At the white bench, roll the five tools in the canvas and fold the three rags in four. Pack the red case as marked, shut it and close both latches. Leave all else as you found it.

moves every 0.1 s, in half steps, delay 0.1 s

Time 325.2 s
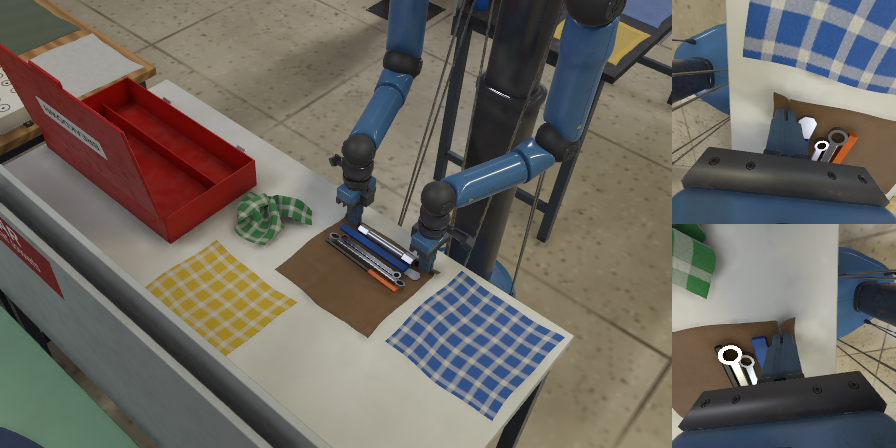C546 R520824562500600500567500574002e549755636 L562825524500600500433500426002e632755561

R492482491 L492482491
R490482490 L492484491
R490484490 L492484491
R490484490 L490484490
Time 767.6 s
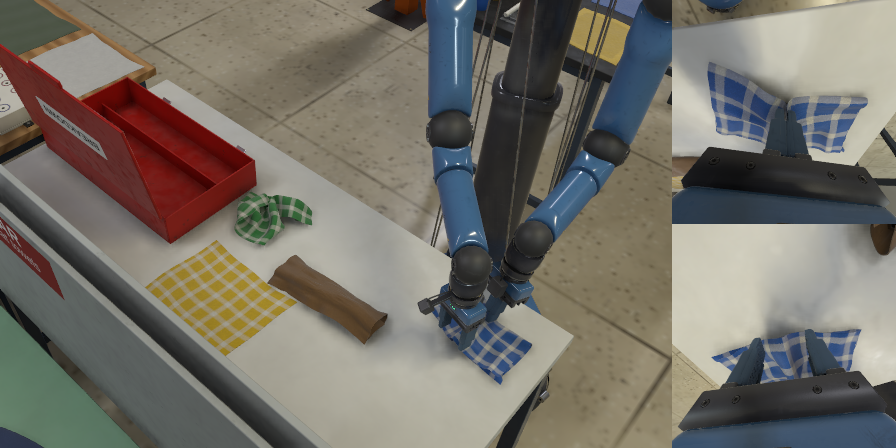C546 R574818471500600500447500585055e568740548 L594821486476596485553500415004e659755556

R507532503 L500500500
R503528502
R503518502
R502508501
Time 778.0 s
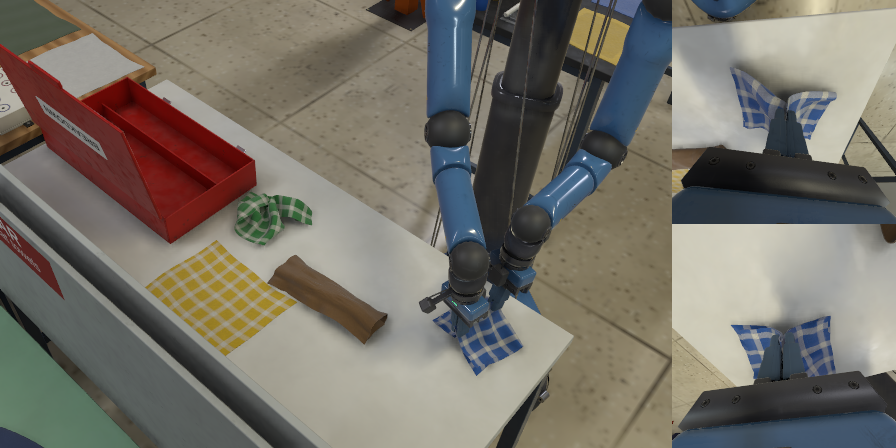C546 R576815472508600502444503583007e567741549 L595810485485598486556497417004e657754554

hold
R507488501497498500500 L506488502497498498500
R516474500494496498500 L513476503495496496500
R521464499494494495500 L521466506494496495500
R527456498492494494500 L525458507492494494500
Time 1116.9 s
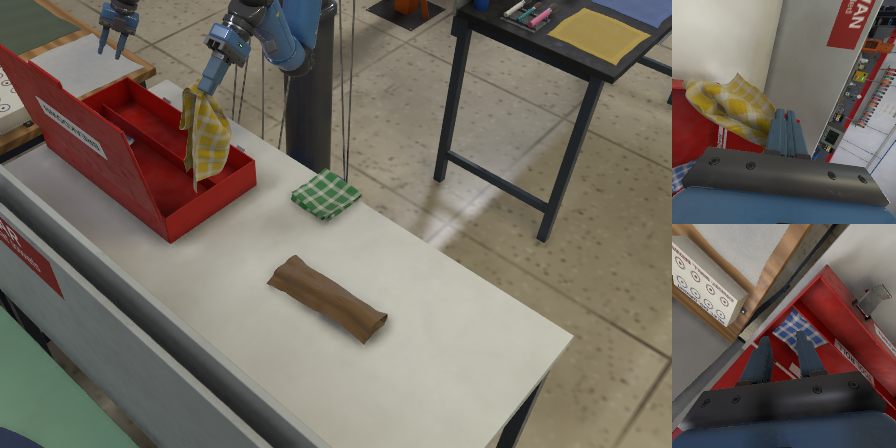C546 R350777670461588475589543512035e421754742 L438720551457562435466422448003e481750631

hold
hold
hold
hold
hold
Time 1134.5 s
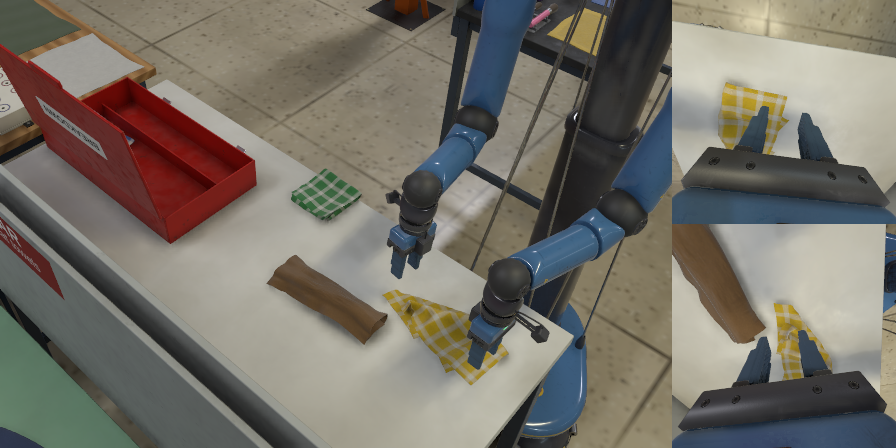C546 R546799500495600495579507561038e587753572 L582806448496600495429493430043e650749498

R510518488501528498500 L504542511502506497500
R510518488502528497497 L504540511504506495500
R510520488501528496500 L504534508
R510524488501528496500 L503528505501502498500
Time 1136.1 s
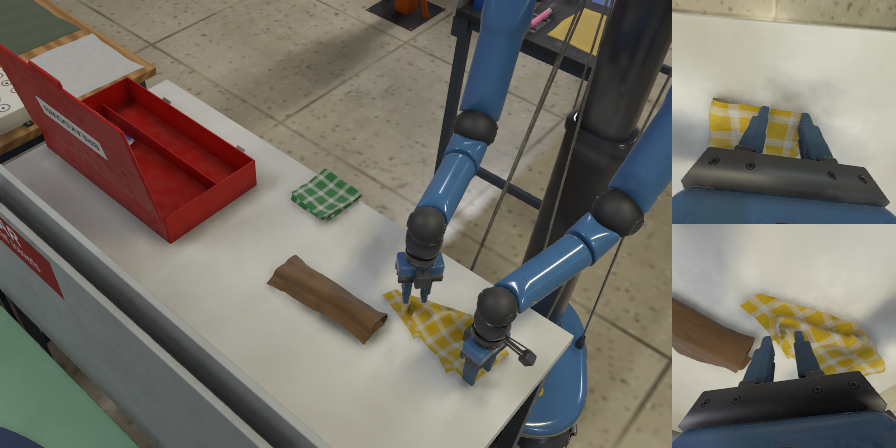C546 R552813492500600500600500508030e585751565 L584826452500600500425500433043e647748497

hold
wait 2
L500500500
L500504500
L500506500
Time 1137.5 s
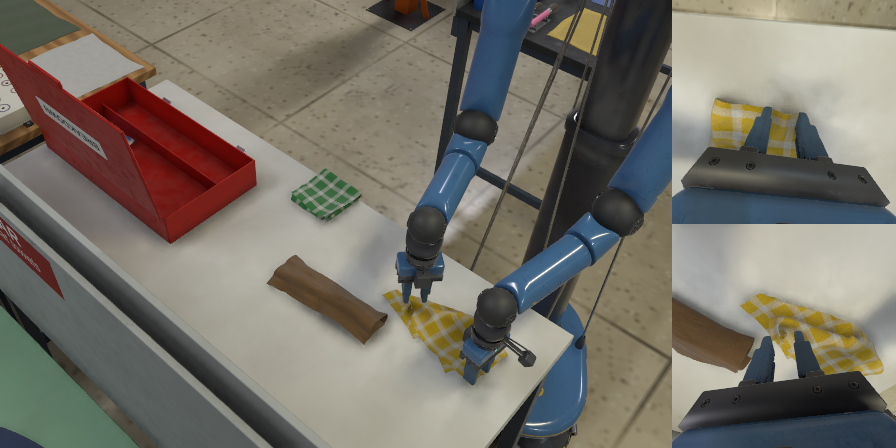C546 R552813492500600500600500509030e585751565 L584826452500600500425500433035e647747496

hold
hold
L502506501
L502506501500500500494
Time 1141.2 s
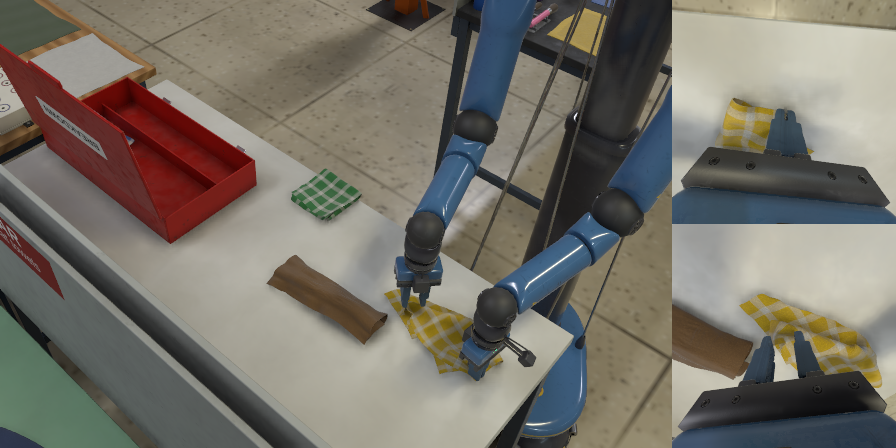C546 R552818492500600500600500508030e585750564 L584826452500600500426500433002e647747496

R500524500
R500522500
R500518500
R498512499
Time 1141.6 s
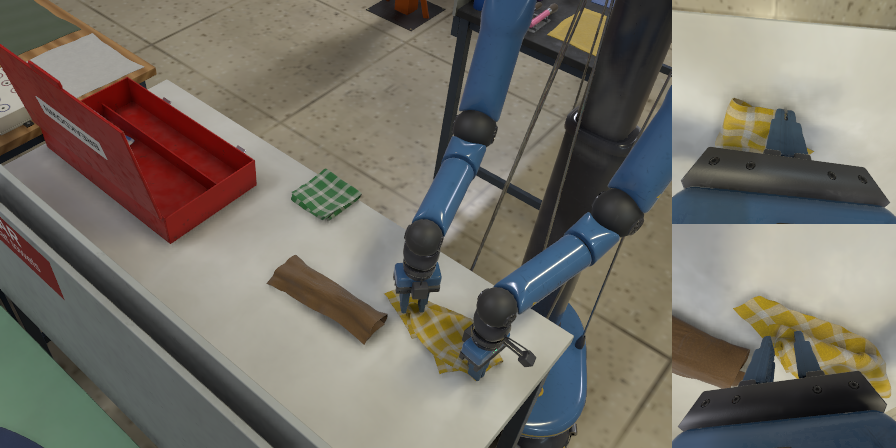C546 R552823492500600500600500509030e585750564 L584826452500600500426500433002e647747496

R498508499
hold
R500500500
hold
R500500500501500498490
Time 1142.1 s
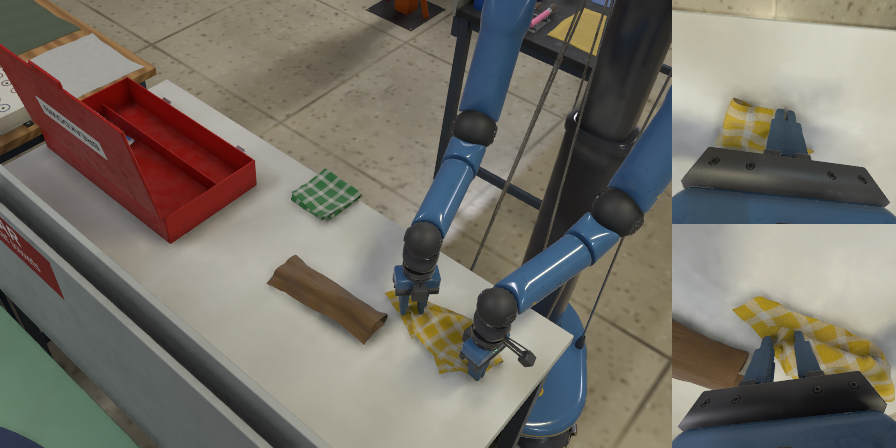C546 R552824492500600500600500509030e585750563 L584826452500600500426500433002e647747496

R498500499501500498490
R498500499500500500490
hold
hold
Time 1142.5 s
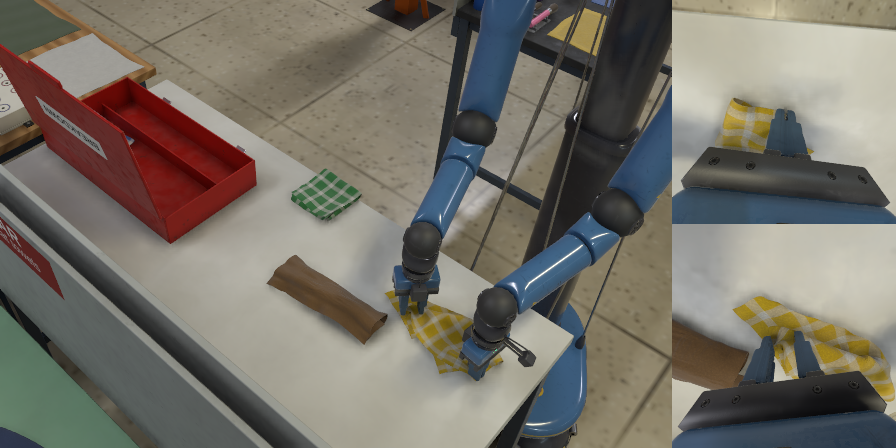C546 R551824492500600500600500508030e584750563 L584826452500600500426500433002e647747496

R500500500500500500490
R500500500500500500490
R500500500500500500495
R501500498500500500495
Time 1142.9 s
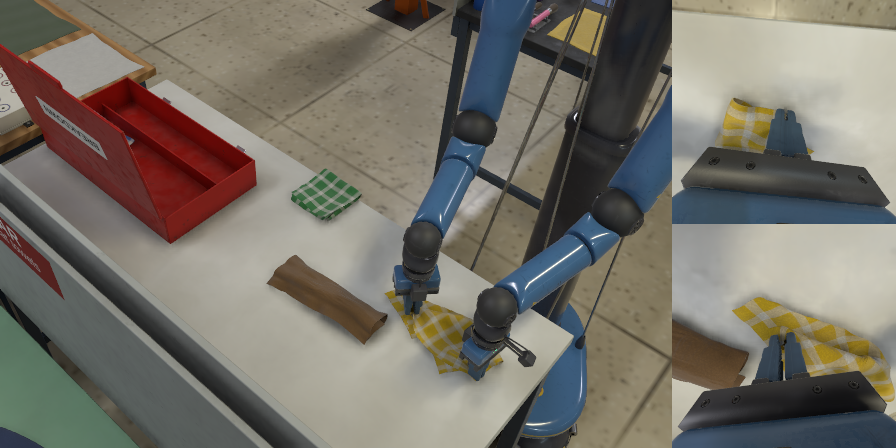C546 R552824492500600500600500509010e585750563 L584826452500600500426500433002e647747496

R501500498500500500495
R498500499
hold
hold
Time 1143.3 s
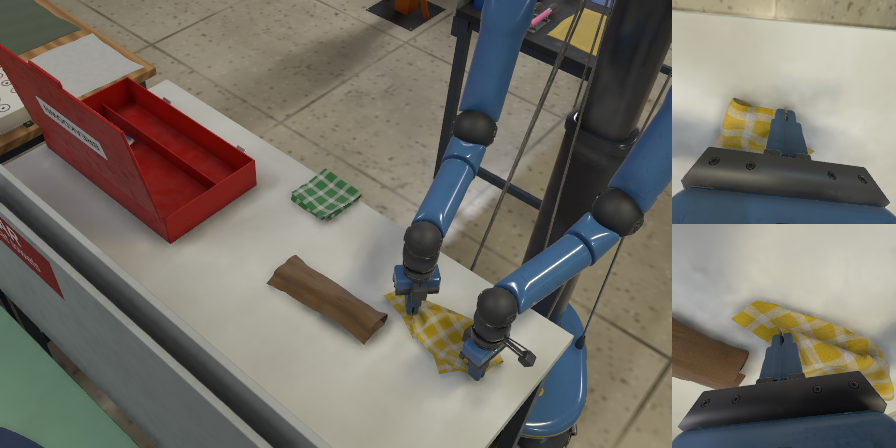C546 R552824492500600500600500508003e585750563 L584826452500600500426500433002e647747496

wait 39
R500504500500500500505
hold
R500504500501500498495
hold
hold
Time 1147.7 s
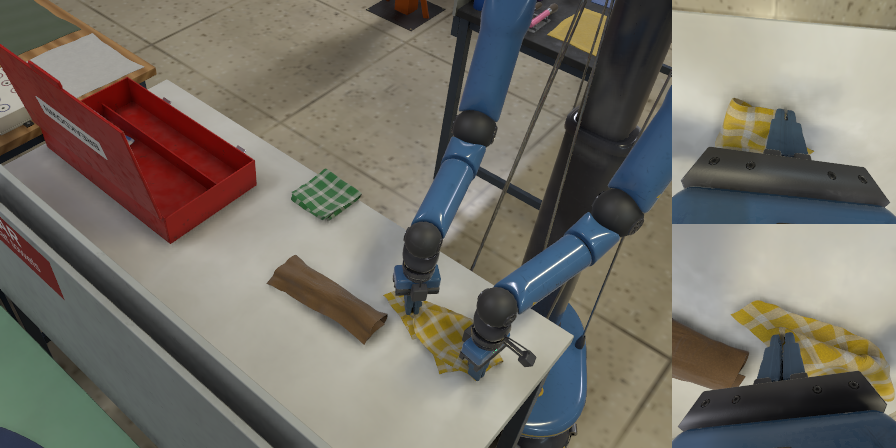C546 R552824492500600500600500508007e585750563 L584826452500600500426500433002e647747496

R500500500
hold
hold
hold
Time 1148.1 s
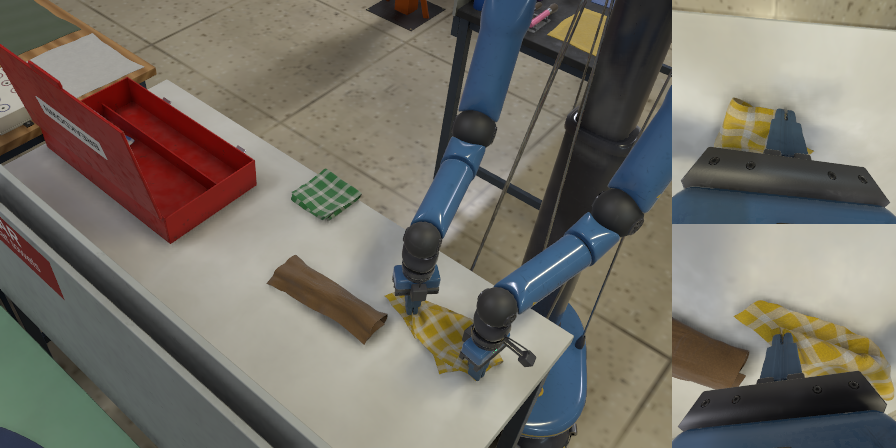C546 R552824492500600500600500508002e584750563 L584826452500600500426500433002e647747496

hold
R502488501500500503500 L506492502499500502500
R504472501500498503500 L510476503498498503500
R507458501499496504500 L512456504496498505500
R510448503499496504500 L513444506496498505500
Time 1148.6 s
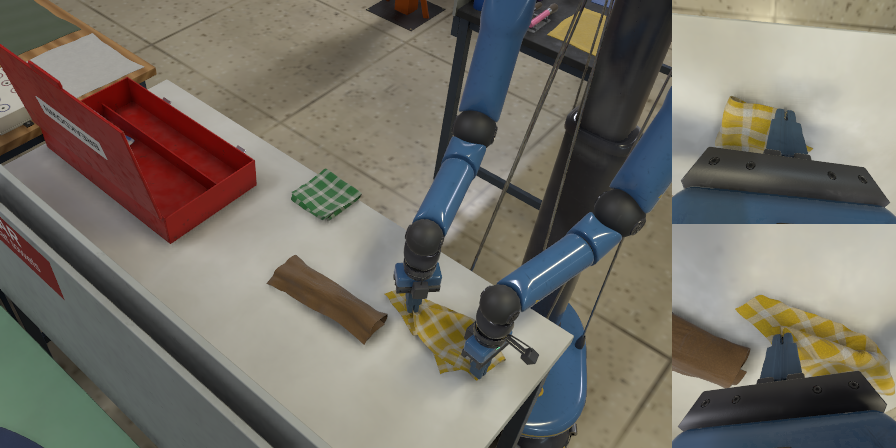C546 R552821492499600500600501509002e585750564 L585824452499600499426498433002e649749498

R510444503499496504500 L513440506495496503500
R510442500499494507500 L513442506493496505500
R508446499495492509500 L513444506494496508500
R508448499491492511500 L517444504491496508500
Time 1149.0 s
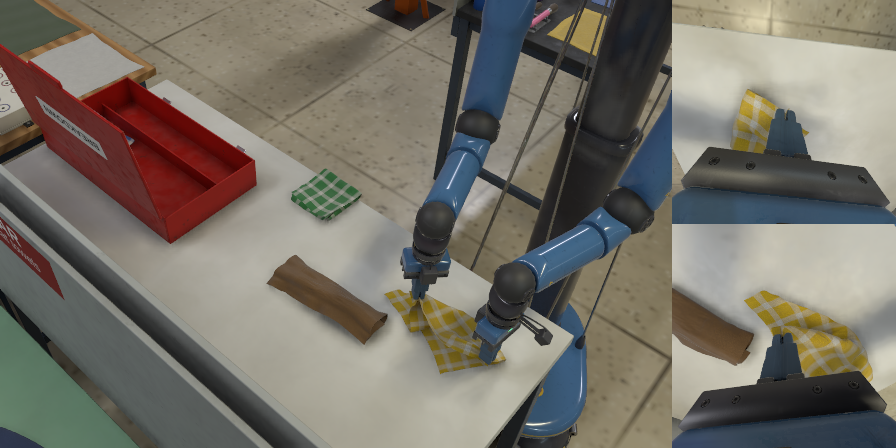C546 R554808492495600499599505513002e588751567 L588811453495600494428492431002e656751503

R511446499491490511500 L517442504490496510500
R513446500490490512500 L517442504488496511500
R511444499488490511500 L519444505488496511500
R511446499488490511500 L519444505490496510500
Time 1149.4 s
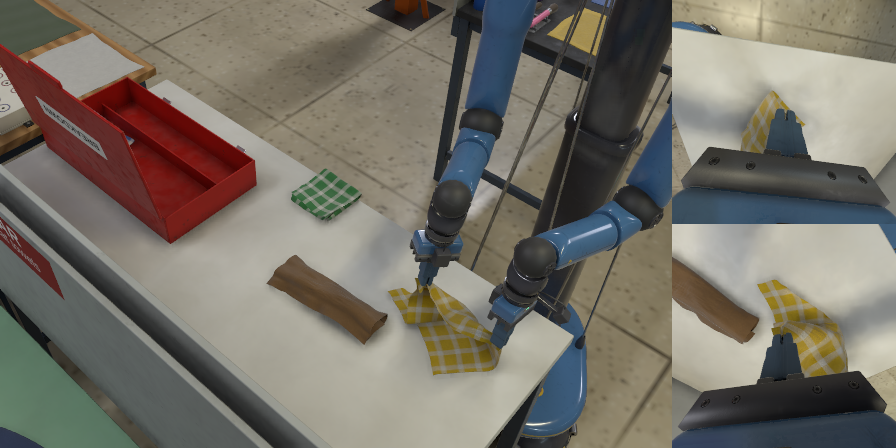C546 R556796492486599491597515519002e591753571 L591798454487598487431482430002e663753508

R510446497490490512500 L517444504490496510500
R510446497490490512500 L516444502490496510500
R510446497488490511500 L516444502490498510500
R508444499488490511500 L516442502490498510500
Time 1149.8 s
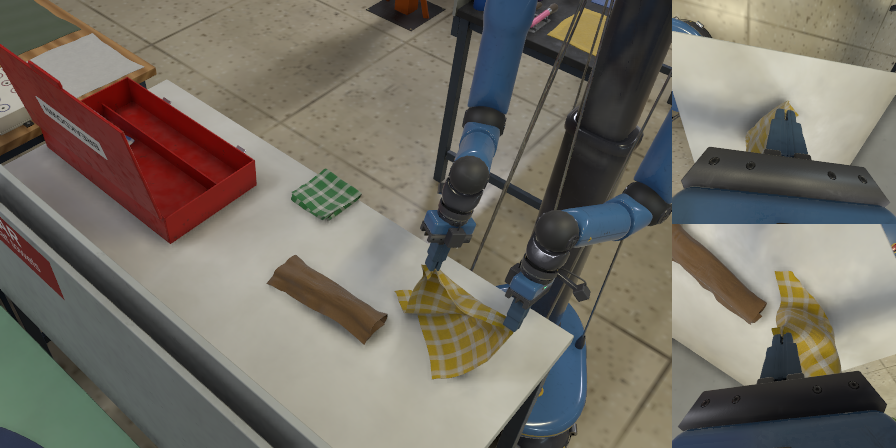C546 R559784491478596481593526525002e593754575 L595785455480596478435470430002e669755512

R508444499491490511500 L514440501490498510500
R508442499491492511500 L513440500490500510500
R507442498488492511500 L513442500490500510500
R507442501488490511500 L513442500490500510500
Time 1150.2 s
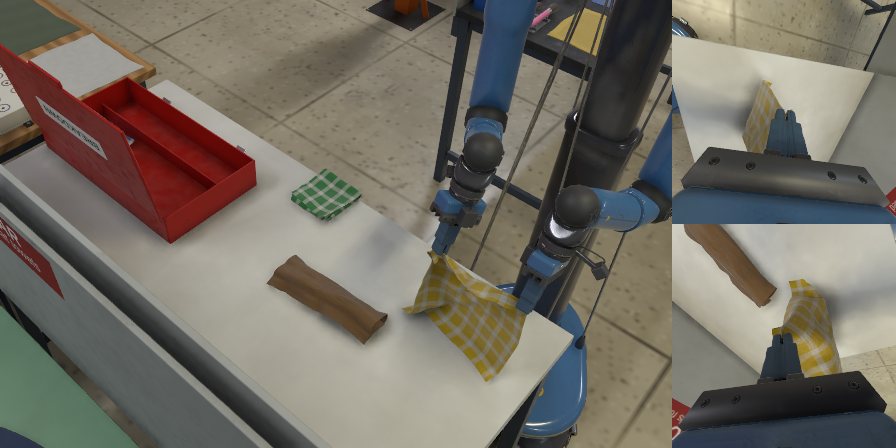C546 R561771491472592472589536529002e594754577 L599772455473592471438460432002e672755514

R507446501490490510500 L512444502491500508500
R506450499493492509500 L510448500491500508500
R504458498494494508500 L508458499492500507500
R504470498493494505500 L507470501495500503500
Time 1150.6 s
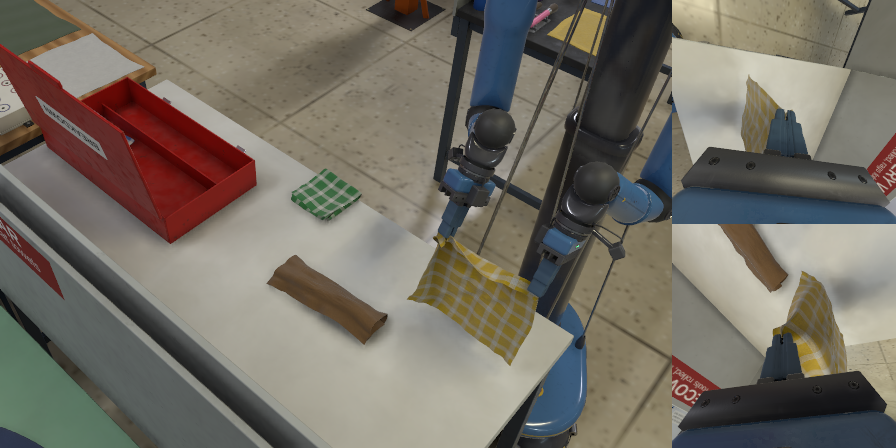C546 R562759491467587463583545532002e594754577 L601759456467587464441451436002e673755515

R501484498 L503484500496500502500
R500496500499500502500
hold
L500500500
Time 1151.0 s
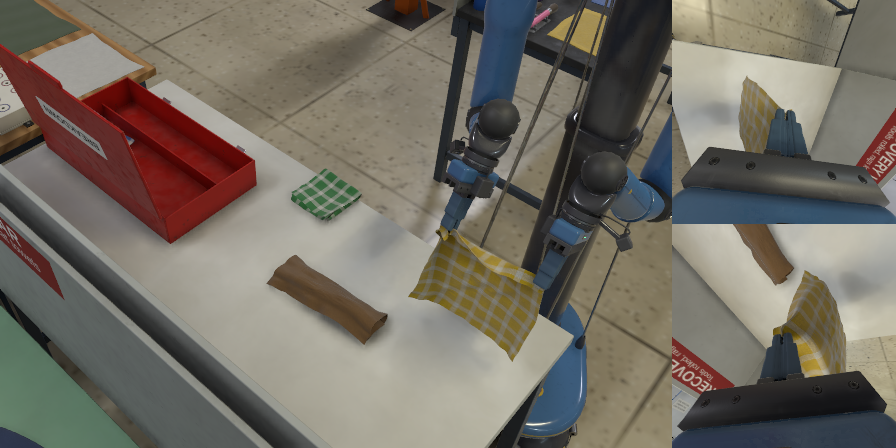C546 R563755491466585459582548532002e595754577 L602755455465585461442448437002e673755515

hold
hold
hold
hold
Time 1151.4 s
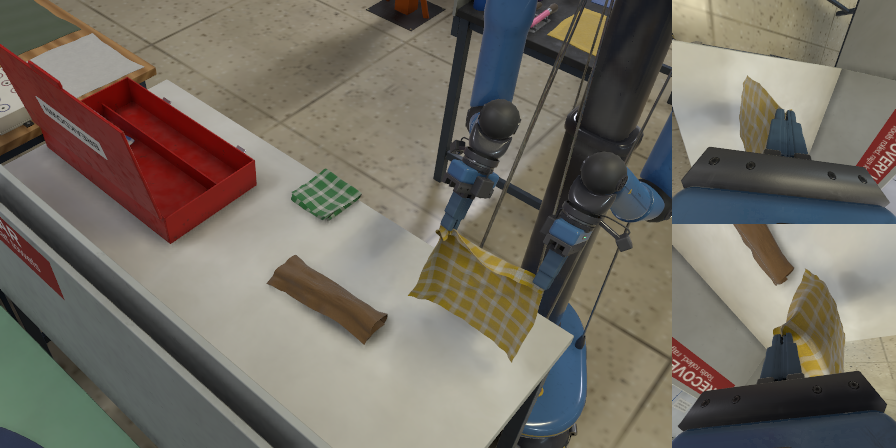C546 R563755491466585459582548532002e595754577 L602755455465585461442448437002e673755515

hold
hold
hold
hold
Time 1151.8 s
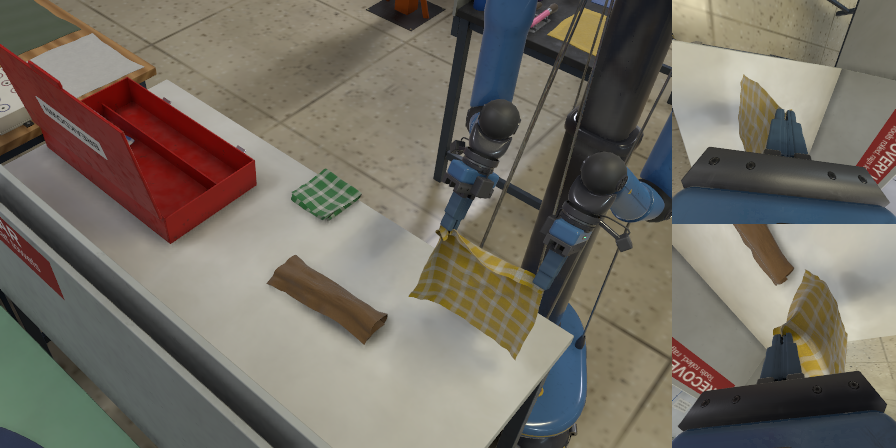C546 R563755491466585460582548532002e595754577 L602755455465585461442448437002e673755515

hold
hold
hold
hold
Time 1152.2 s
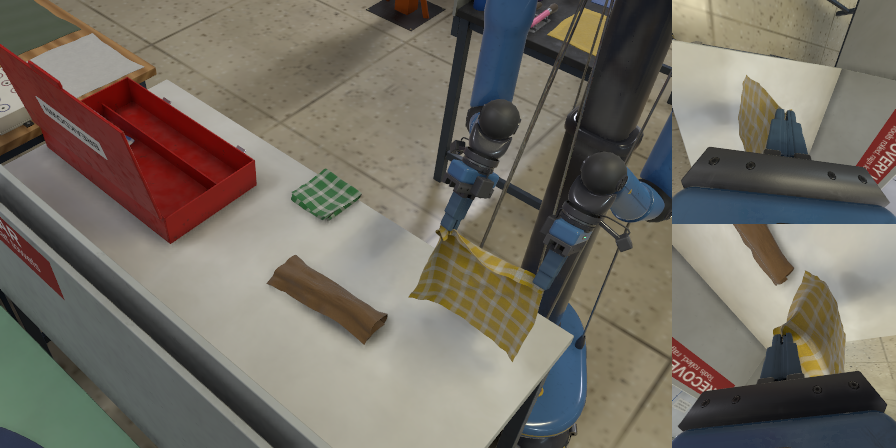C546 R563755491466585460582548532002e595754577 L602755455465585461442448437002e673755515

hold
hold
hold
hold
R492500507500506500500 L488500503500504500500
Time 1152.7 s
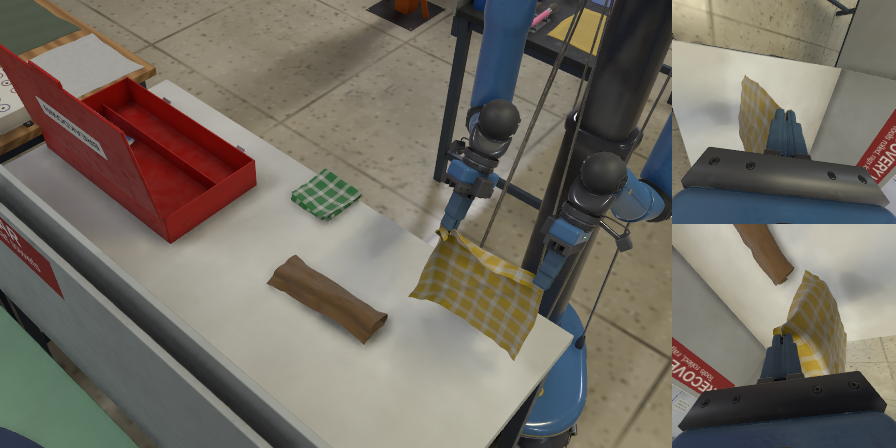C546 R563755491466585460582548532002e595754577 L602755455465585461442448437002e673755515

R484500513501512498500 L472502503500508500500
R478502518500516497500 L461504504501512498500
R475502521498520496500 L454504507501514498500
R473504524498522496500 L449504506503514500500
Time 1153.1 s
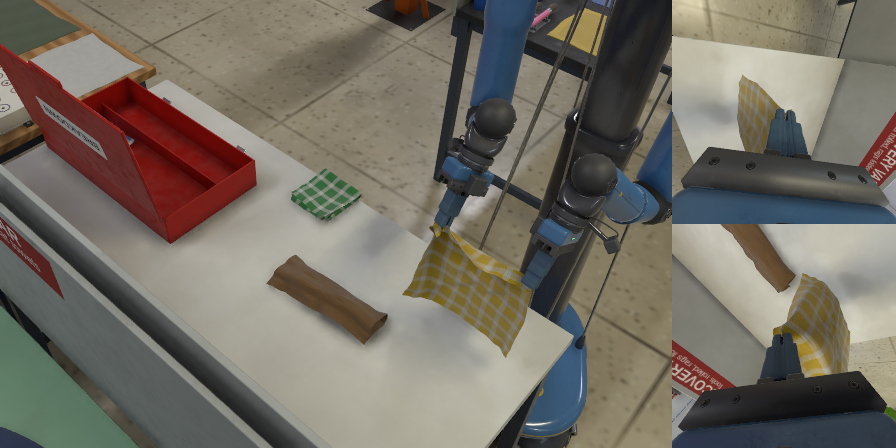C546 R559755494464585463585547524002e594754577 L596756456464586464437449441002e670755513

R471504523500524497500 L448504507503516500500
R473502524501524496500 L451504507501516498500
R473502524501522496500 L454504507501516498500
R474502523500522497500 L451504507501516498500
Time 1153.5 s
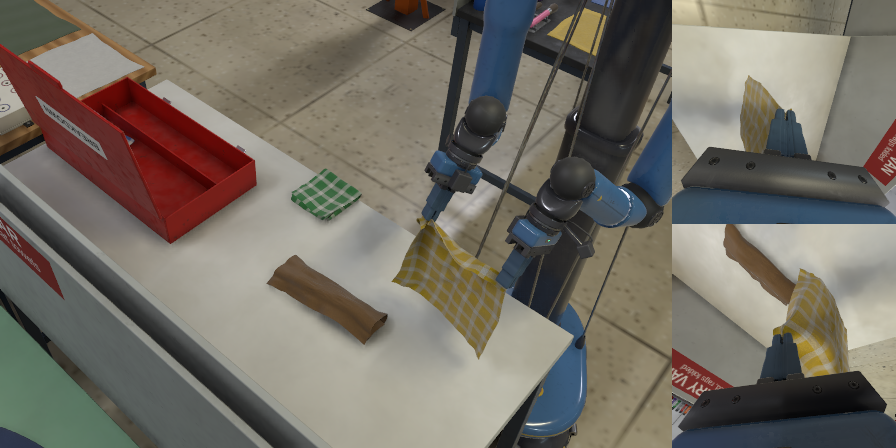C546 R553756499461587469590544508002e594754578 L584757458461587470430451448002e663754509

R474504523500524497500 L451504507501514498500
R478508521499526494500 L452508503501516498500
R483510515499526494500 L456512498501520498500
R491514508498528496500 L459516490502520497500
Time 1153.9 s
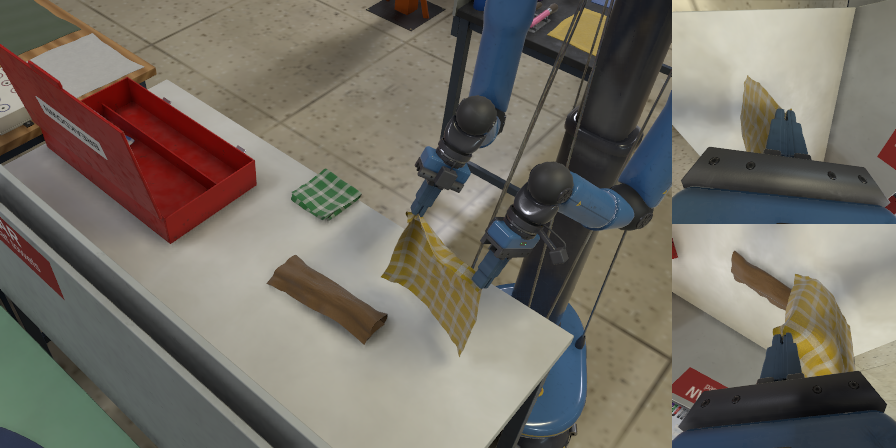C546 R547758504459588477591540491002e593754578 L573759458459588476423453457002e656752506

R498518503498530496500 L460520486502522497500
R499520502499530494500 L461522484502524497500
R502520501498530493500 L464524487501522496500
R507526503498524493500 L481528492501514496500
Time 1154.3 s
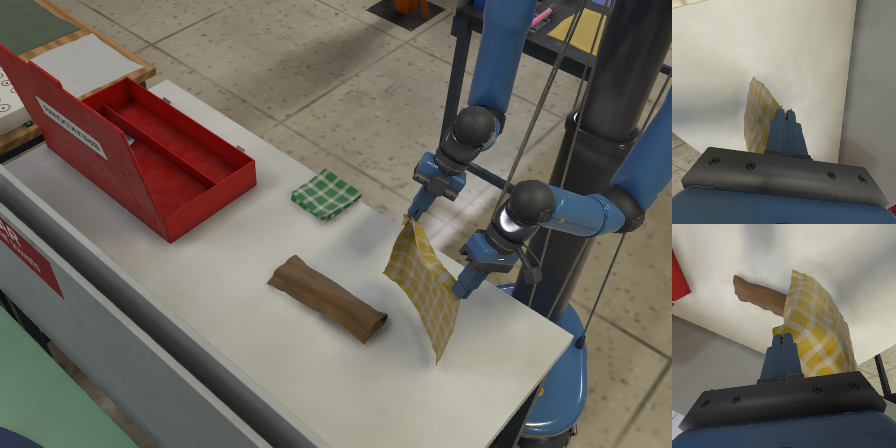C546 R547762505458589485588537470002e593754577 L564764455458590485416456470002e650749501

R513532506498518493500 L498532499501508496500
R524532509495514493500 L518532507501504496500
R534530512495512493500 L532530511501502496500
R541526512497510495500 L541526512
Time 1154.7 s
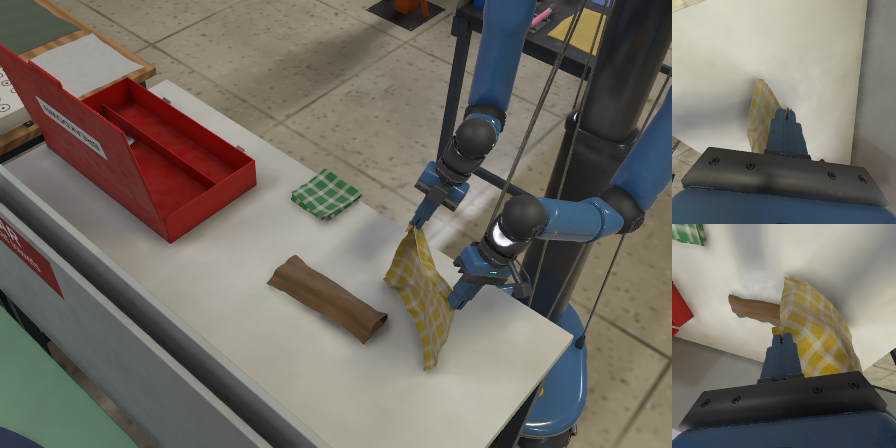C546 R550769506460591489585531457002e594754579 L565771456461591489412459474002e650749501

R544522512497510495500 L544520512500500497500
R544520512497510495500 L544522512
R541522512498510496500 L541524512502500497500
R538528513498510496500 L538528513501500496500
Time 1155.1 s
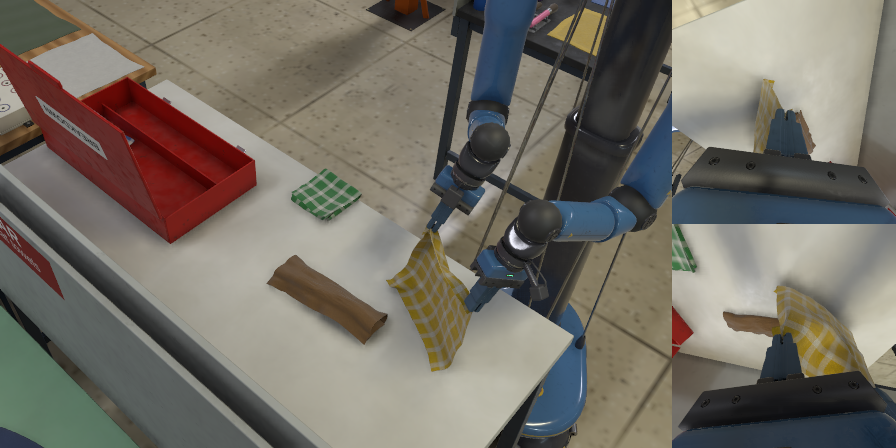C546 R560774509463592489582527450002e596755585 L575776458462592489412461474002e658752505

R537532512497508495500 L537532512501500496500
R535534510498508493500 L535534510501500496500
R535534510498508493500 L535532510501500496500
R537532512498508496500 L538532510502500494500
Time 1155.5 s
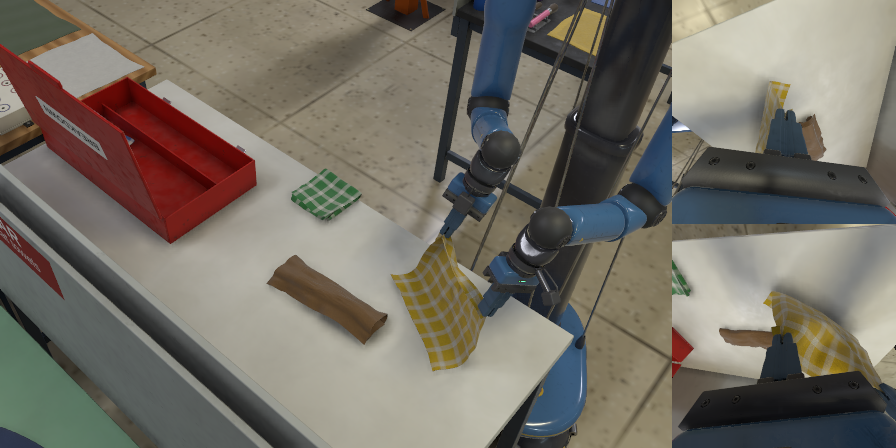C546 R568781511466593490579523444002e597755590 L583784461465593490411464474002e665754509

R537532512498510496500 L538532510
R535534510498510493500 L535534510501500496500
R535532510498508493500 L535534510501500496500
R535532510499506494500 L535534510502500494500
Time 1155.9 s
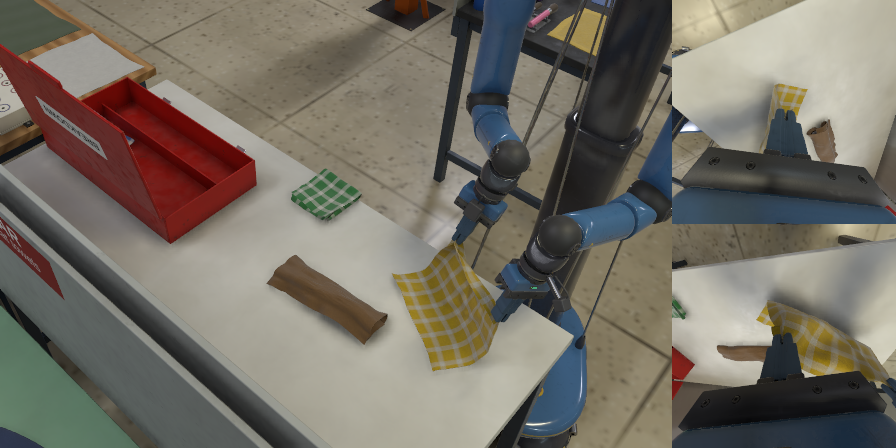C546 R576789514469595491576519438002e597755595 L591791463468594491409467473002e671755514

R535534510499506494500 L535534510502500494500
R535534510499508492500 L535534510501500493500
R534534512499508492500 L535534510501500493500
R532532511499506494500 L532532511
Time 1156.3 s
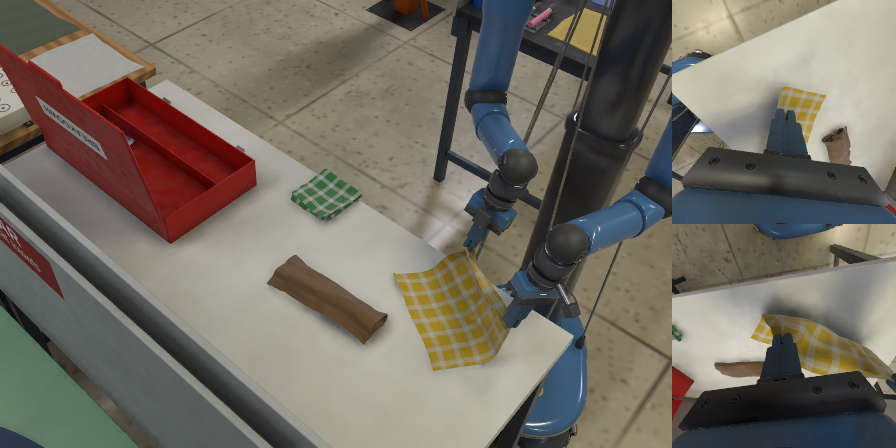C546 R584796516473596492573516434002e597755599 L599799465473596492408472473002e677755518

R531528509499506494500 L528528510501500496500
R525522507 L525524507
R519518505500504497500 L519518505501500496500
R510510503 L510510503
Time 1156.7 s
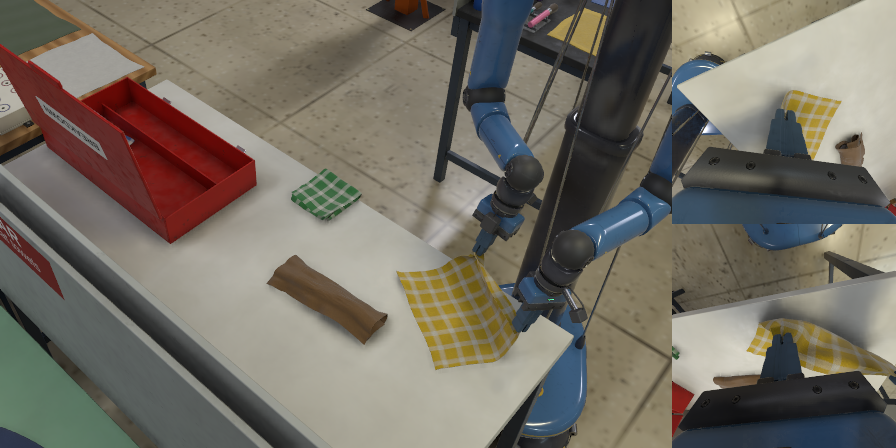C546 R590802518475597493571513431002e596754601 L605805467476597493407475473002e681755521

hold
hold
hold
hold
R491498498500502497500 L491498498501500498500
